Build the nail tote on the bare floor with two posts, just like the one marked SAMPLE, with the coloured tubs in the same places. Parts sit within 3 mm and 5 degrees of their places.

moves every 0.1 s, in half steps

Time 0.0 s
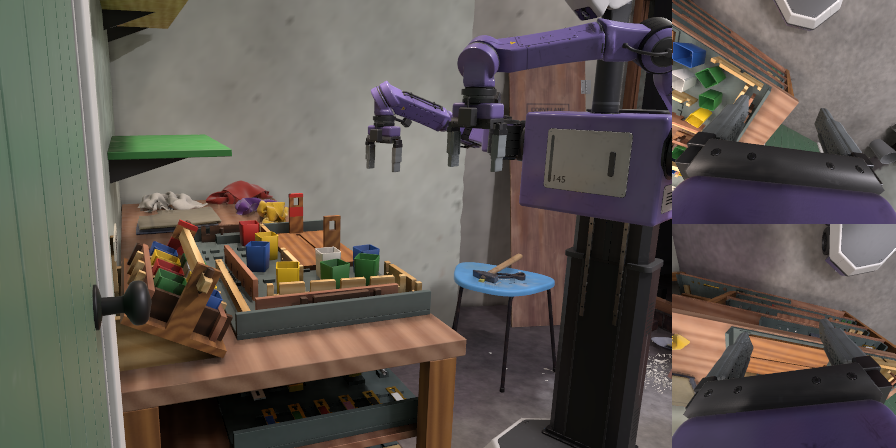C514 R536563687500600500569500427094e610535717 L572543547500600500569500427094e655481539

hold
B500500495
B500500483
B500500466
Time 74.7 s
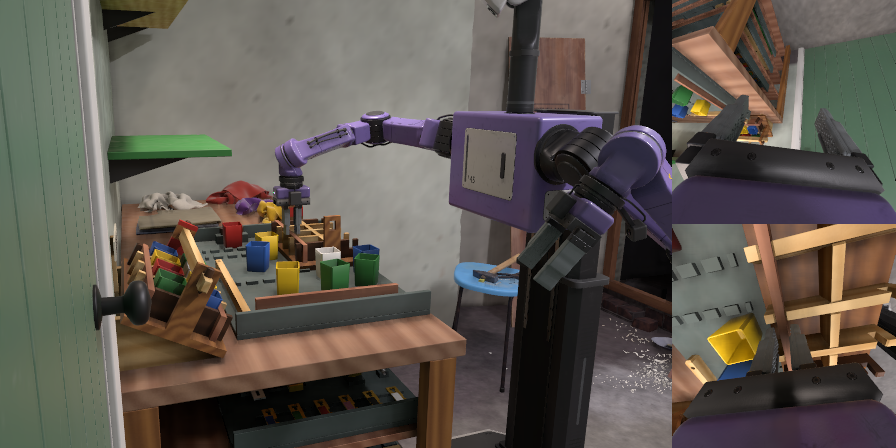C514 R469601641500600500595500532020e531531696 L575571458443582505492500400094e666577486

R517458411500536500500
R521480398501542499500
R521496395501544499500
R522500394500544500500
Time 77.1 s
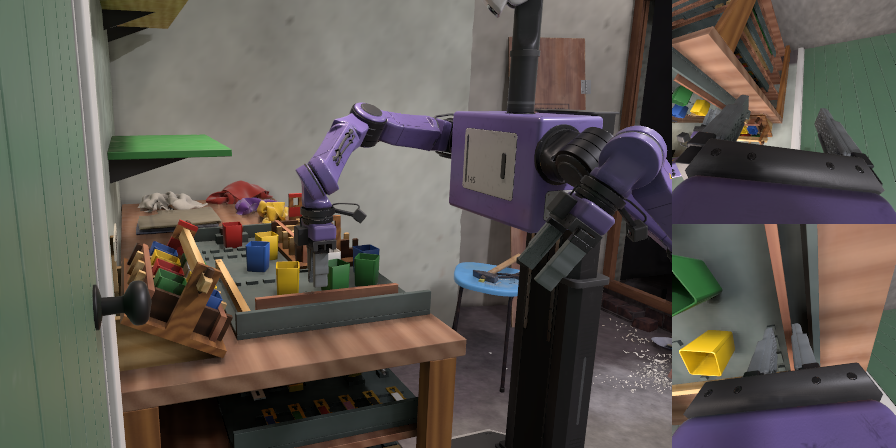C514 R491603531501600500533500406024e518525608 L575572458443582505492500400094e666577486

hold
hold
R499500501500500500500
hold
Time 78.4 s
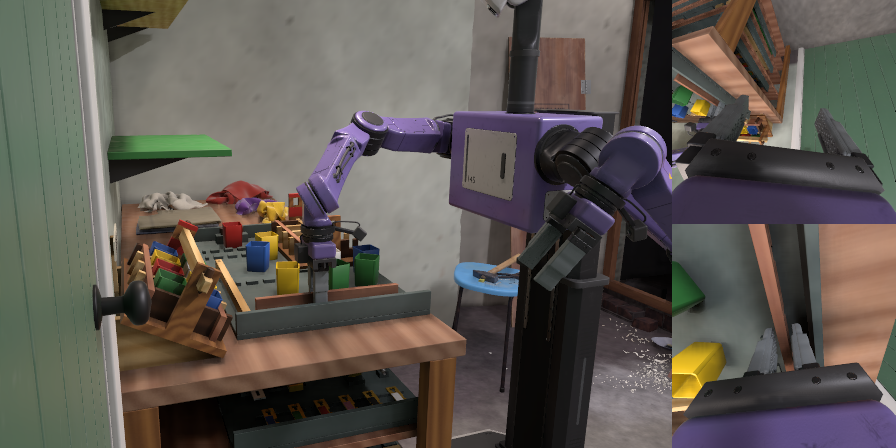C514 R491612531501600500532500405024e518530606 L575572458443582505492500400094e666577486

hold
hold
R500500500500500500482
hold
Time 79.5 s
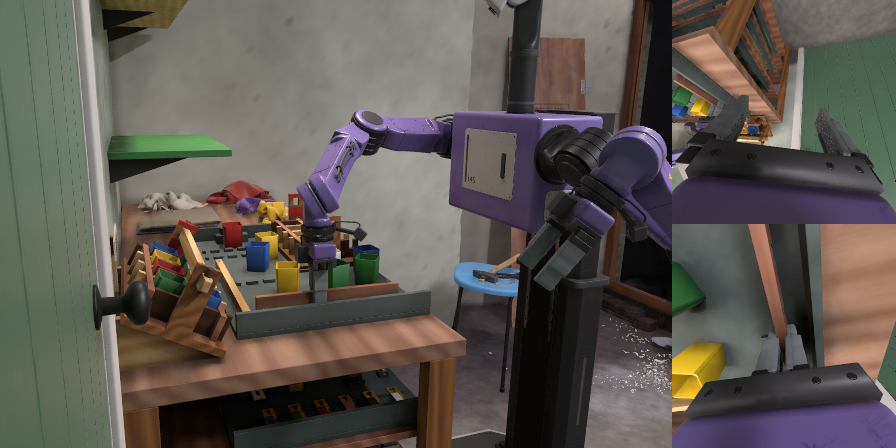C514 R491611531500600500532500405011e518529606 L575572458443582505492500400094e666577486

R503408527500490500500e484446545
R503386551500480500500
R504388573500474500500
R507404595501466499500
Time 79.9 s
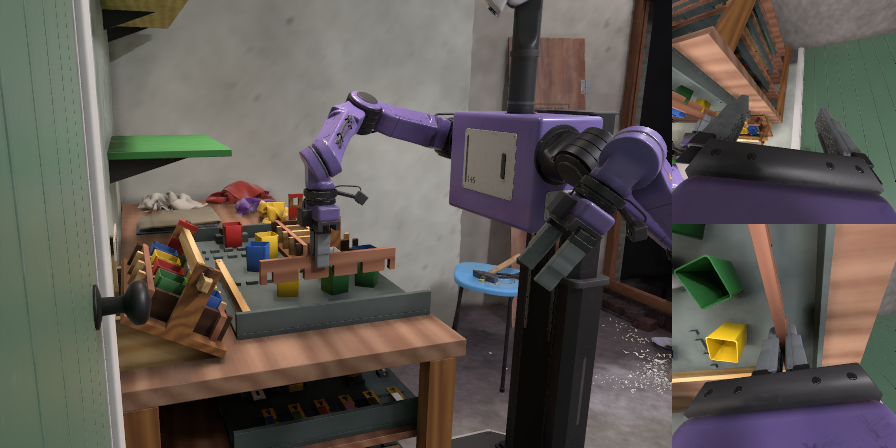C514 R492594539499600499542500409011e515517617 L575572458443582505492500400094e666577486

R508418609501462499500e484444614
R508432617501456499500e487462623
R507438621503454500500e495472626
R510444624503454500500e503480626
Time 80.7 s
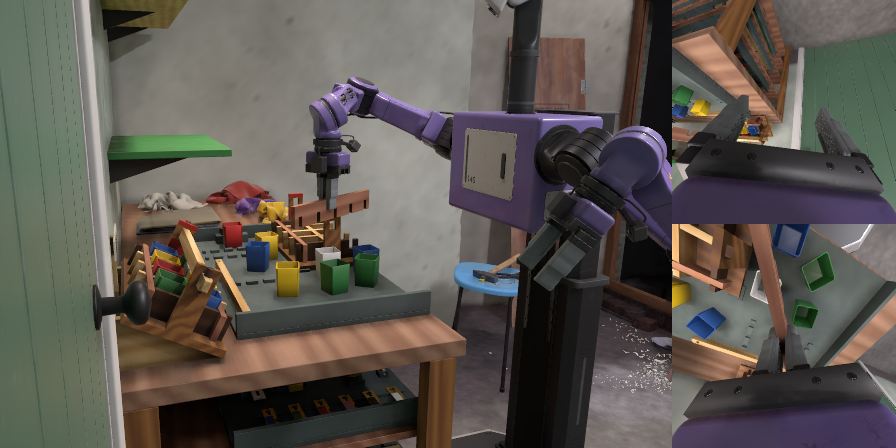C514 R495571583500600499585500447011e516508662 L575572458443582505492500400094e666577486

R509482626503454500500e537526615
R509494626503454500500e542536612
R509498626503454500500e550542609
R510500624501454499500e559548606
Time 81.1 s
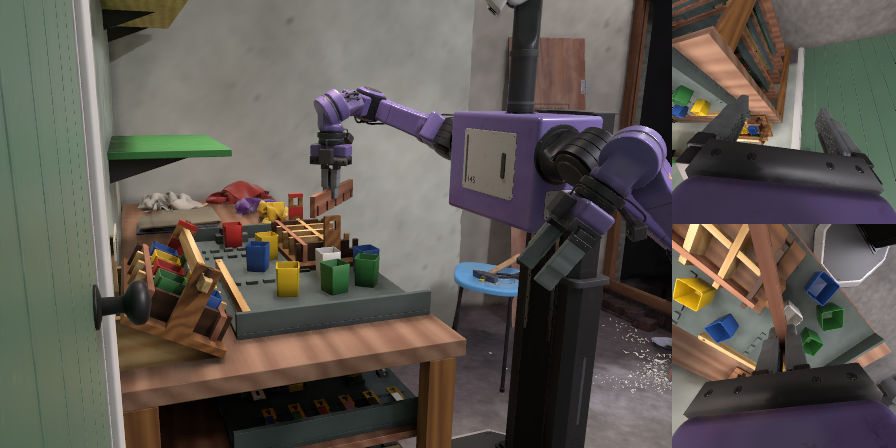C514 R497569605499600499596501473011e523513683 L575572458443582505492500400094e666577486

R510500624501454499500e565554598
R510500624503454500500
R509500626503452500500
R509502626503452500500
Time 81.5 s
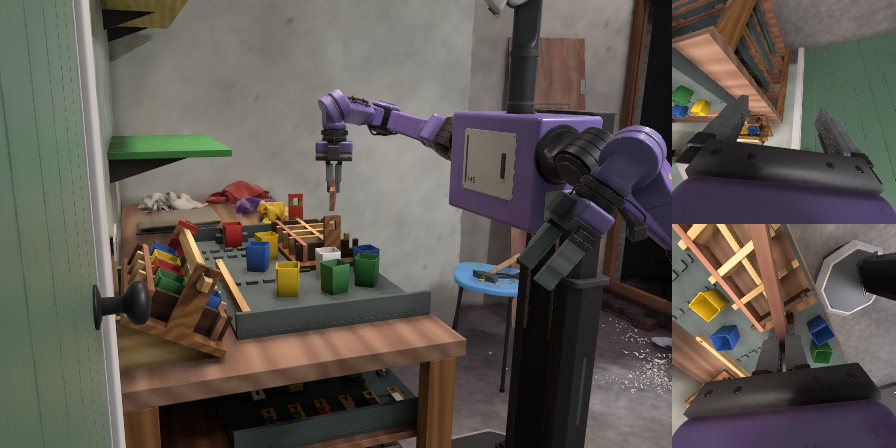C514 R498569627499600499600501502011e536524700 L575572458443582505492500400094e666577486

R510510624503454500500
R510534616503458500500
R507564603504462498500
R506594580503470497500
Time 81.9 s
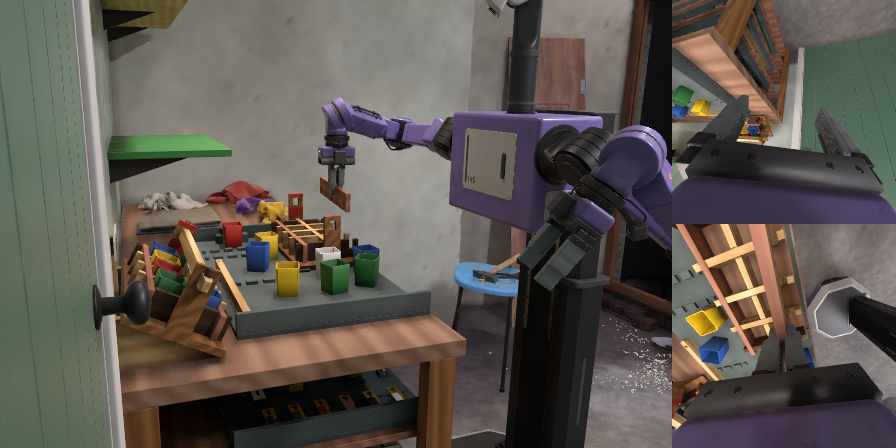C514 R500577647500600500596500527011e551536710 L575571458443582505492500400094e666577486

R505604558501478499500
R503580532
R502542515501494501500
hold
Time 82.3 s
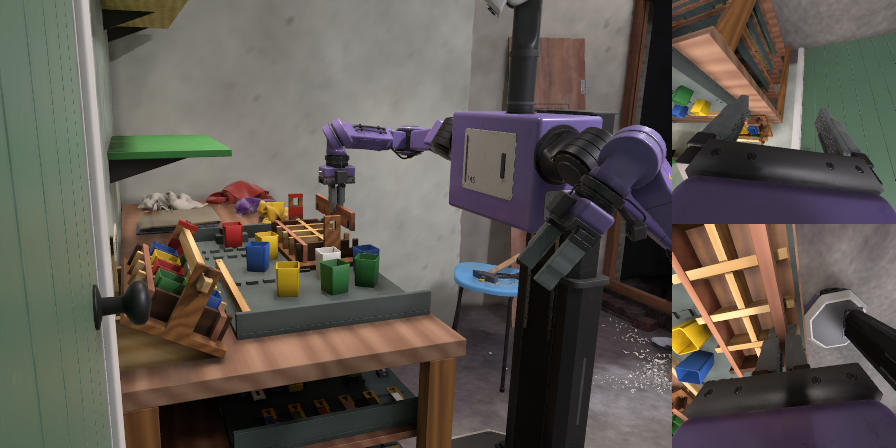C514 R501589653500600500594500534011e559542713 L575571458443582505492500400094e666577486

hold
hold
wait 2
R501522501
R503546500
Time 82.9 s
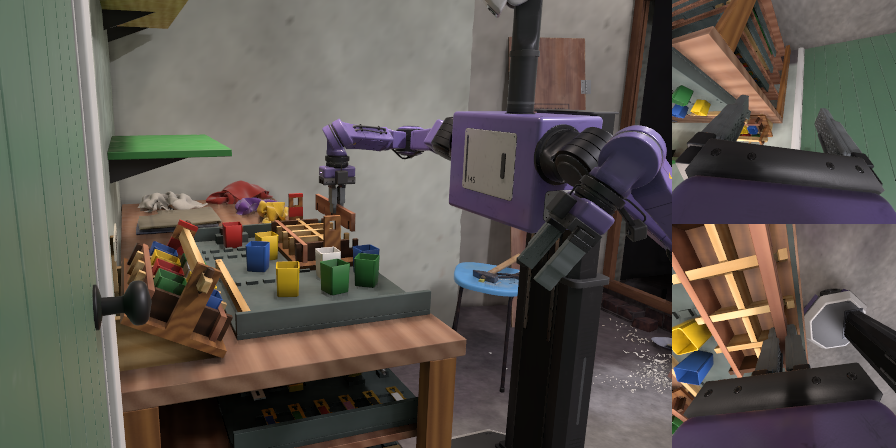C514 R501589653500600500594500534011e559543713 L575572458443582505492500400094e666577486

R503556500
R501550501
R501542501
R500540500
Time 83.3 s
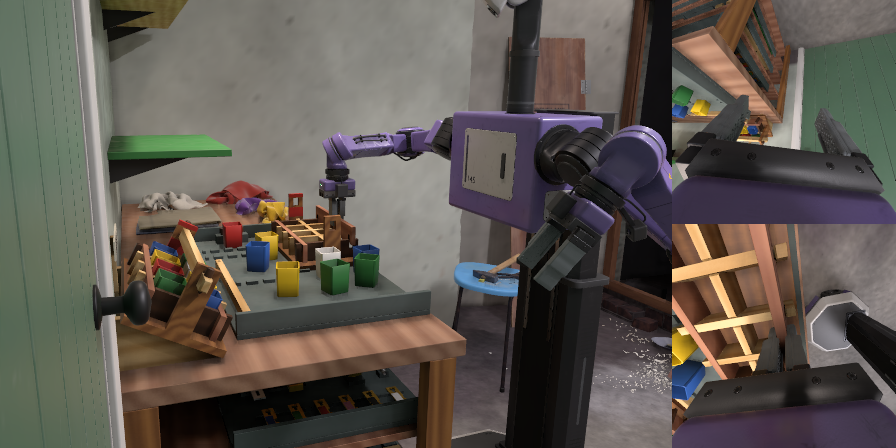C514 R501600653500600500594500534011e560543713 L575572458443582505492500400094e666577486

R500540500
R500538500
R500532500
R500524500
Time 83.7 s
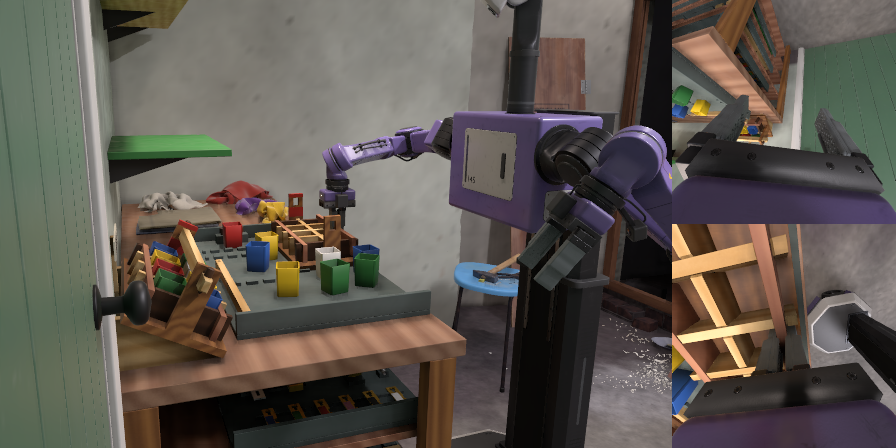C514 R501606653500600500594500534011e560543713 L575572458443582505492500400094e666577486

R500514500
hold
hold
R500502500500500500514
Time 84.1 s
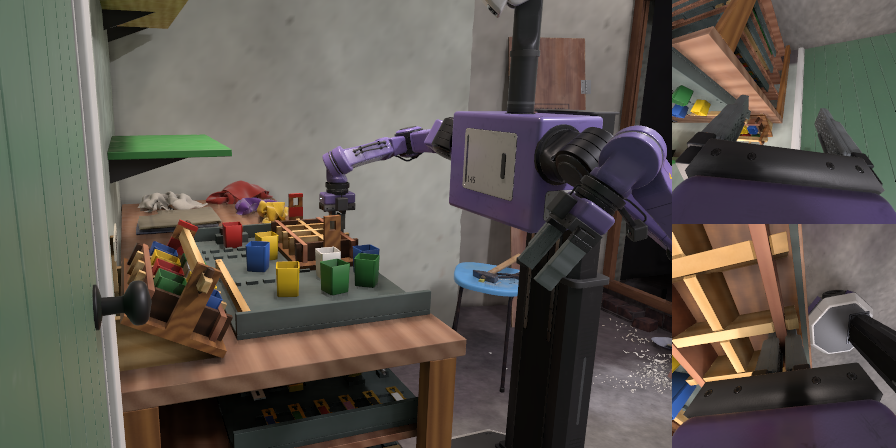C514 R501608653500600500594500534011e560543713 L575572458443582505492500400094e666577486

R500502500500500500509
hold
hold
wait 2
R500470500
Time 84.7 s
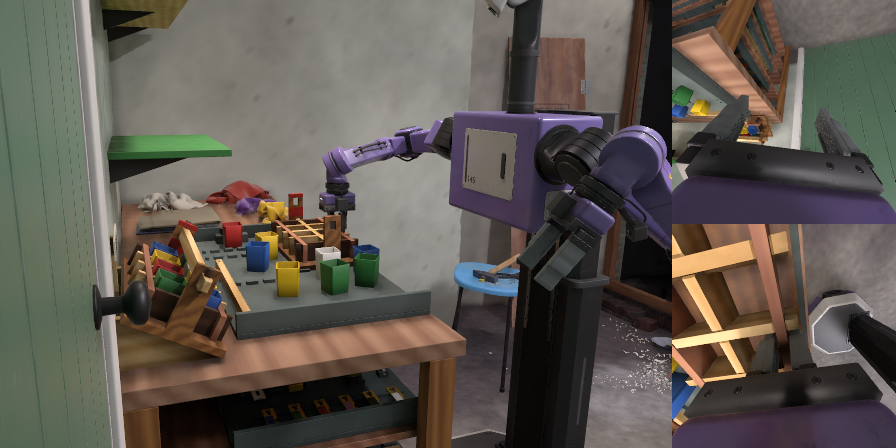C514 R501609653500600500594500534020e560543713 L575572458443582505492500400094e666577486

R496442496500502500500
R476424476500508500500
R452432452500514500500
R429454426500520500500
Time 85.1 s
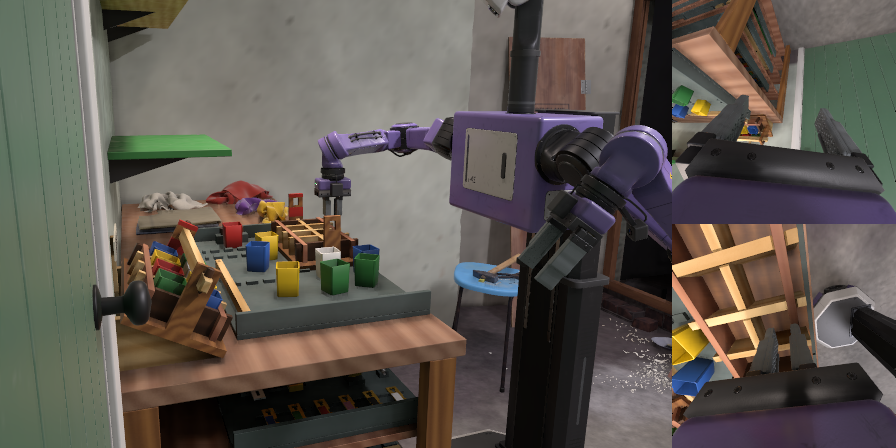C514 R497598650500600500595500530020e554540711 L576571458443582505492500400094e666577486

R414476413501526501500
R410490406500528503500
R408494405500528503503
R408496405497528503500e404452404
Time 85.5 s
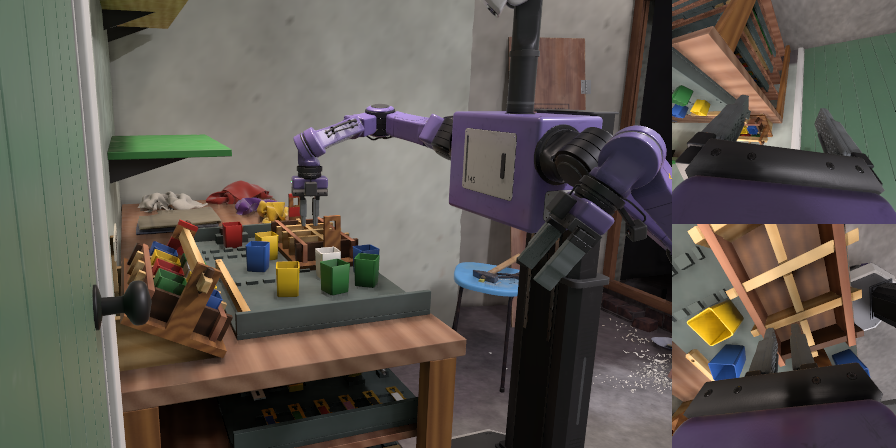C514 R482594634499600501599500515022e534526698 L575572458443582505492500400094e666577486

R408496405497528503496e415466400
R407496406497528503500e423478394
R408500408499526504500e433484392
R416518414499524504500
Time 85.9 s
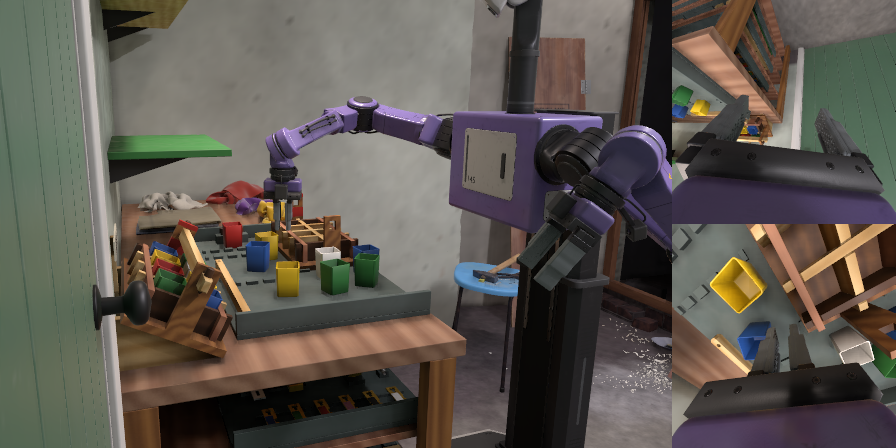C514 R465594617499600501600501497018e519520679 L575572458443582505492500400094e666577486

R429538426499522504500
R453538453
R476522479
R493506499499502501500
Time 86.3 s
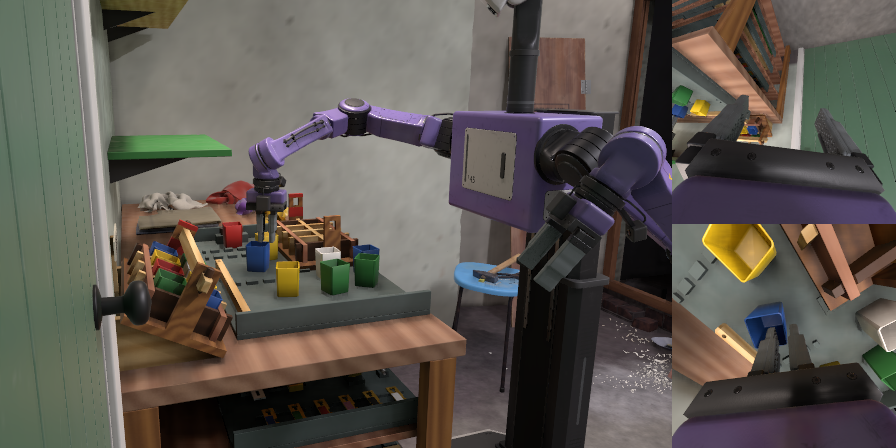C514 R455599607498600501599502488018e512522665 L575572458443582505492500400094e666577486

hold
hold
hold
hold
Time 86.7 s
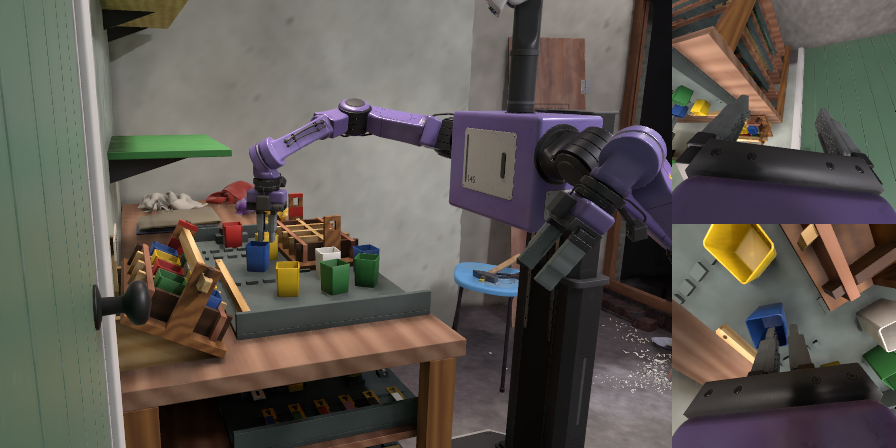C514 R455599607498600501599502487018e512522666 L575572458443582505492500400094e666577486

R500526503499500501500
R502546504
R503544505
R500522503
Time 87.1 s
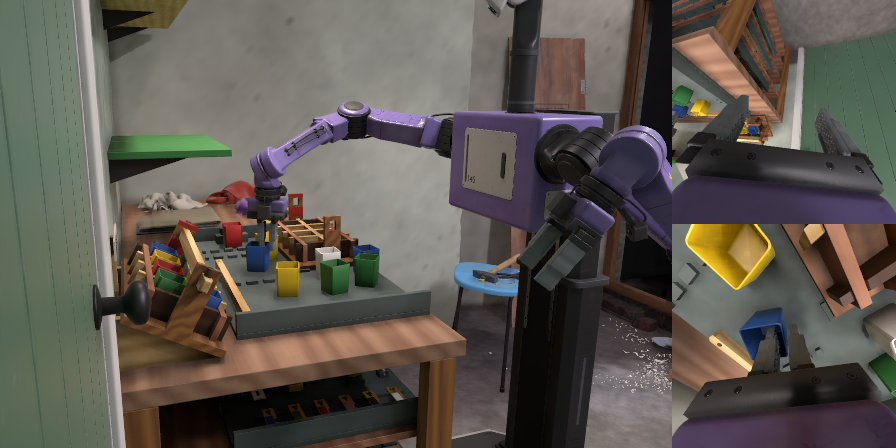C514 R456605608497600500599503487018e512524666 L575572458443582505492500400094e666577486

R500504500
hold
hold
R500500500500500500482
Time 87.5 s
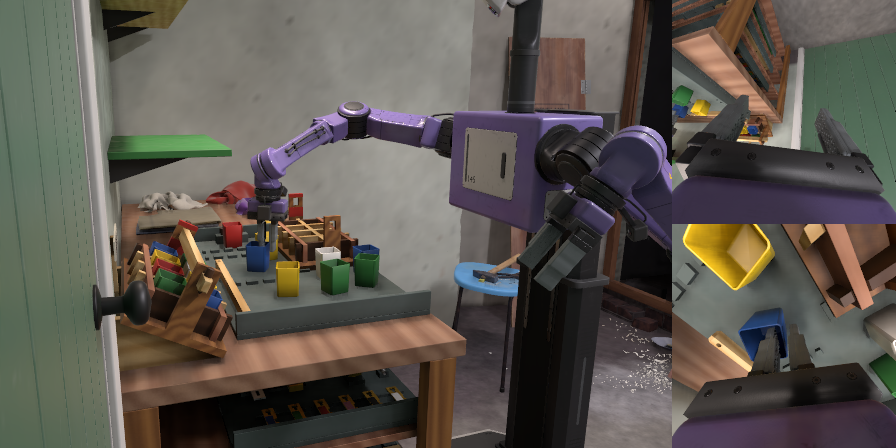C514 R456605608497600500599503487017e512524666 L575572458443582505492500400094e666577486

hold
hold
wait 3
R500496500
R500484500
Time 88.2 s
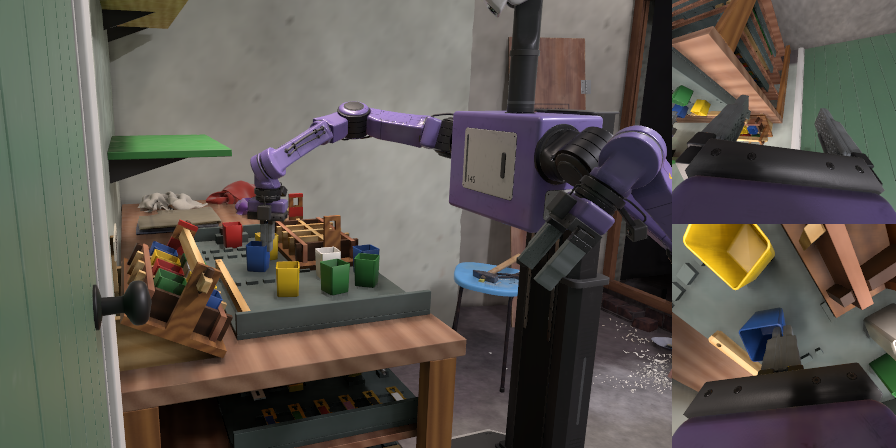C514 R456605608497600500599503487002e512524666 L575572458443582505492500400094e666577486

R500446506500502500500e508482512
R504408514500506500500e514468523
R506388532500516500500e523458537
R511396550500526500500e530456545
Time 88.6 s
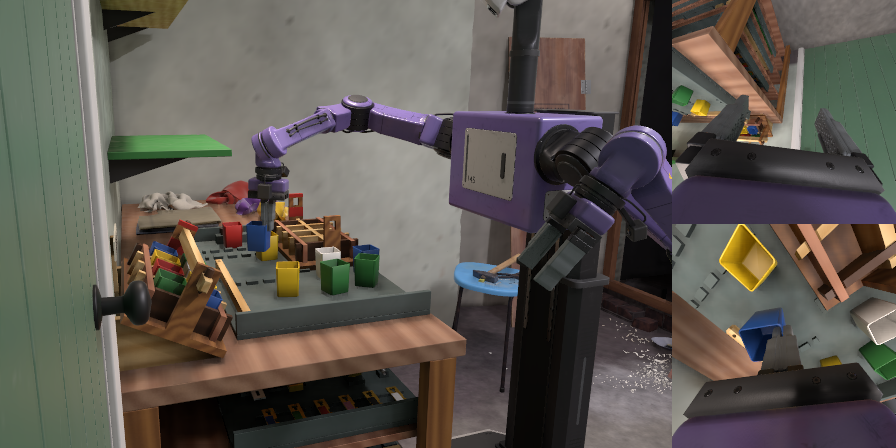C514 R456592610497600500599503484002e514520670 L575572458443582505492500400094e666577486

R514428569501536499500e533470553
R516458578501542499500e535488560
R516482587501544499500e535498560
R516492587501544499500
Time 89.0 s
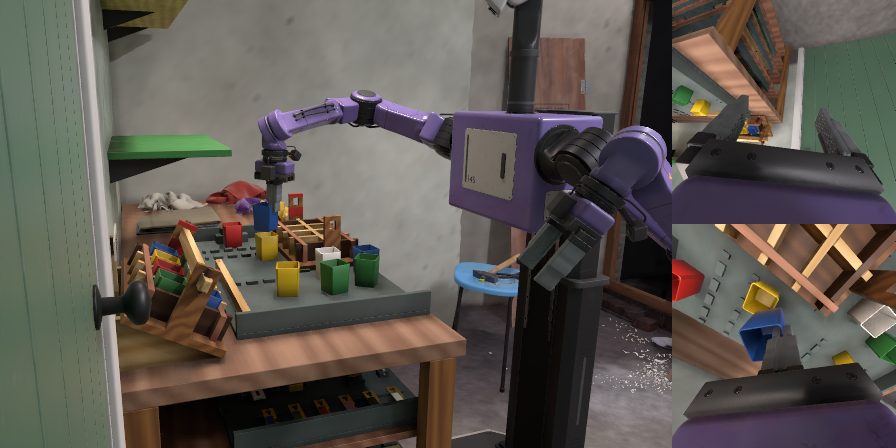C514 R459582625497600501591503458002e521516680 L575572458443582505492500400094e666577486

R516496587500544500500
R518498585500546500500
R518498588500546500500
R518498588501546499500
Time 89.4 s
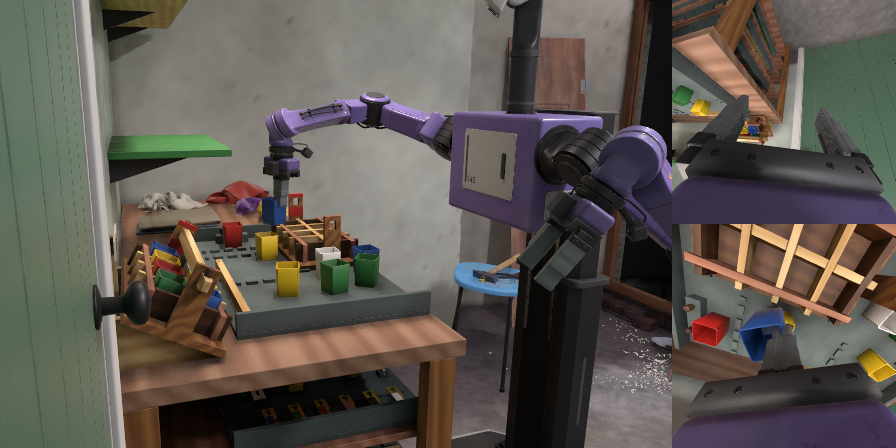C514 R462582640497600501575503434002e528517690 L575572458443582505492500400094e666577486

R516498587500544497500
R516498587501544499500
R518496585501544499500
R518500585501546499500
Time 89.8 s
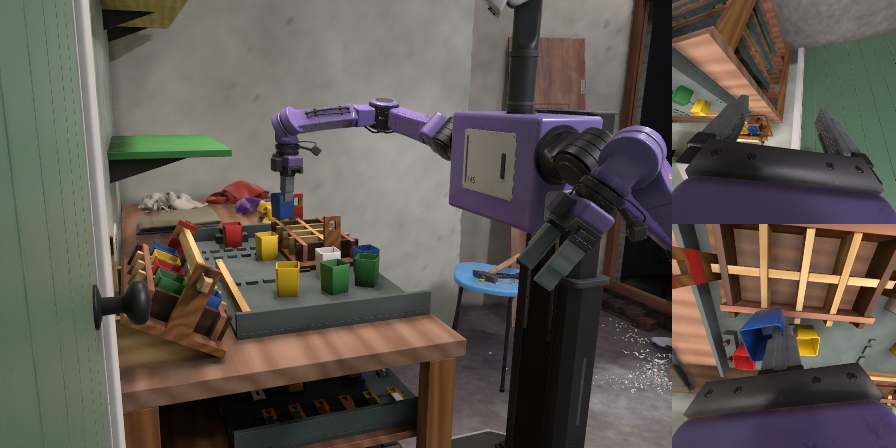C514 R465581656498600502555503416002e536521699 L575572458443582505492500400094e666577486

R518510583500544500500
R514520577500540500500
R512520553501526499500
R506510527501514499500
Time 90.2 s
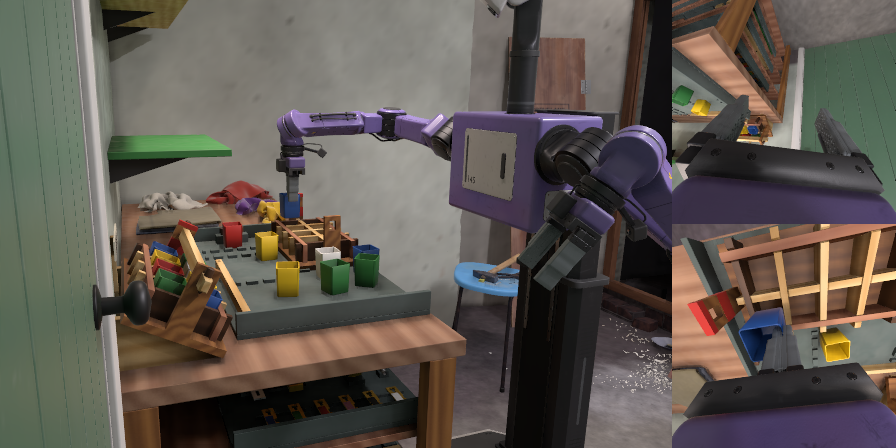C514 R468584668499600502535502406002e543528705 L575571458443582505492500400094e666577486

R502504507
hold
hold
hold
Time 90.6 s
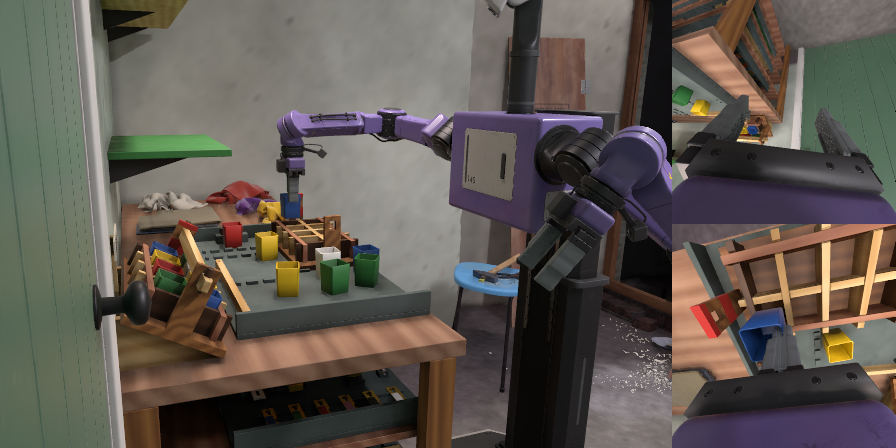C514 R468584668499600503534503406002e543528705 L575572458443582505492500400094e666577486

hold
R503524503
R504548504
R504572504499500501500
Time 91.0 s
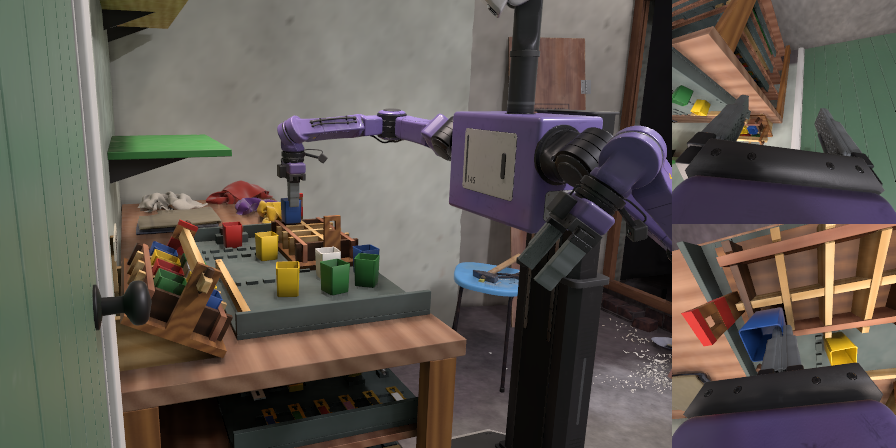C514 R468588669499600503534503406002e543529705 L575572458443582505492500400094e666577486

R501576501
R501568501
R500550500
R500526500
